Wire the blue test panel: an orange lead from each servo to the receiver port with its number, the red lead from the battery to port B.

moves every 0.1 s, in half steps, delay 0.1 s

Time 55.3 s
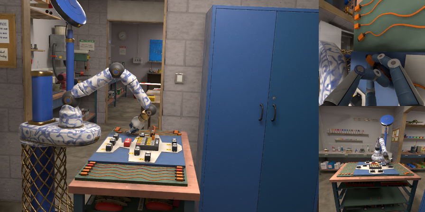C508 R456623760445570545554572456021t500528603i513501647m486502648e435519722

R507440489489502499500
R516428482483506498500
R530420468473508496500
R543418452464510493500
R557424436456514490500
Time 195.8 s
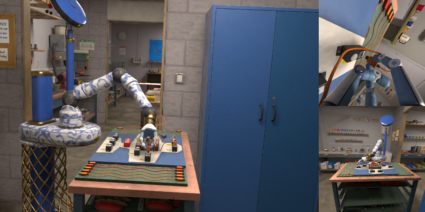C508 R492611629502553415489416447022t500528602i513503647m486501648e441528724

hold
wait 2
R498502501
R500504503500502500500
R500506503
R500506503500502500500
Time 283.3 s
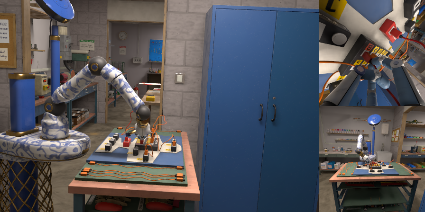C508 R481612675497572569491431571014t500527600i508504641m493503641e424512640

hold
Rt500500501
Ri506504499m494504499
Rt500501502
Rt500501502i506504499m494504499
Ri507504499m493504499
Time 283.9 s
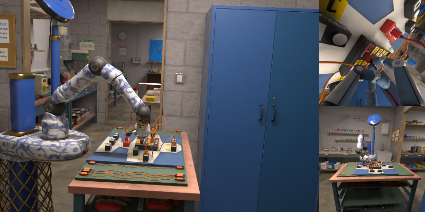C508 R481613675497572569491431571020t500528601i512506640m489506640e424512640

R500498500t500500498i509505504m491506504
Rt500499497i505503504m495503504
Rt500499498i500501503m499501503
Ri499500503m500500503
Ri500500503m500501503
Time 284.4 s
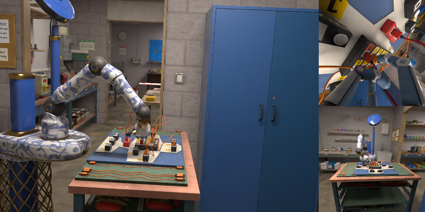C508 R481612675497572569491431572031t500527599i519511643m482510643e424512640

Rt500500501i501501503m498501503
Rm499501502
Rt500501502
Rt500501502
R500496497
R501490494
R500478484497500500500
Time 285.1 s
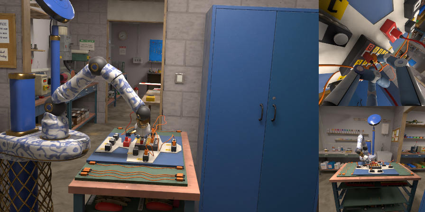C508 R481612675497572569491431572033t500529602i519512646m480511647e424512640

R500460469493500501500
R502440452482500499500
R503426433466500499500
R505416429452500498500
R503414433443498497500
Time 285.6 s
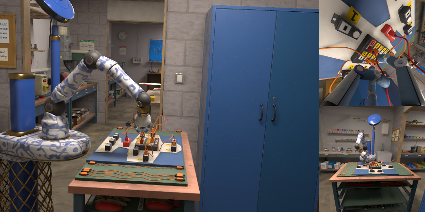C508 R481596660498586551491449585033t500529602i519512646m480511647e414502645

R503426449446498497500
R502446468458500498500
R503468482474500500500
hold
R502498499497500500500
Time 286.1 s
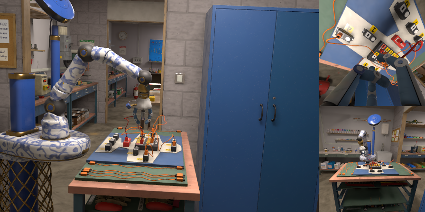C508 R482584651499597523490477597033t500529602i519512646m480511647e407496652

hold
hold
R495500497500504503500
R491502492499510506500
R484504487500522510500
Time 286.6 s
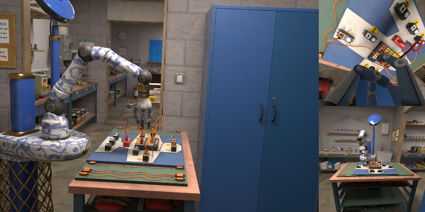C508 R481584651498597522494478597034t500529602i519512646m480511647e407496652

R478506479503532516500
R470508473502542522500
R464512468503550526500
R458512464501556530500e507504497
R456514461498560532500e509506498
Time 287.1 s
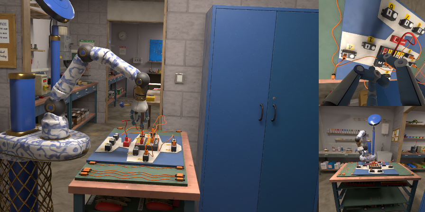C508 R472586643489596527537479590034t500529602i519512646m480511647e408496651

R456514461496560534500e512508496
R455514460495560535500
R456516461493560536500
R457518463493558536500
R457520463492558538500
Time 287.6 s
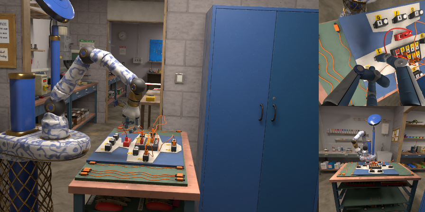C508 R461590634477592532579498561033t500528602i519512646m480511647e410498649

R457522463489558537500
R457526463487556538500
R460526463486556540500
R460530463484554541500
R461530465481552541500
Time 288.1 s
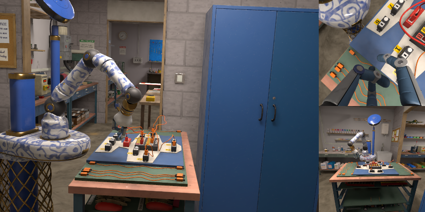C508 R450596625465586539594533511034t500529602i519512646m480511647e416503646

R460532466481552541500
R462532466479552540500e536536494
R464534468479548540500
R465536472479542538500
R467540478482536532500
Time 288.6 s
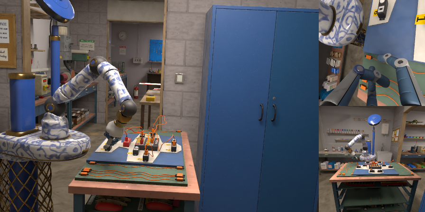C508 R438606616453577544566563459034t500529602i519512646m480511647e426514642

R472542484486528524500
R481540492490518516500
R487536497493510508500
R493526501497504503500
R496518501498500501500
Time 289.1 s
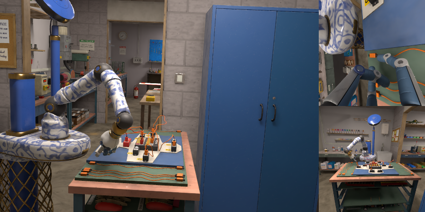C508 R433615613450574545549567445033t500529602i519512646m480511647e431520641

R498508501
hold
hold
hold
R487510506
R472522510
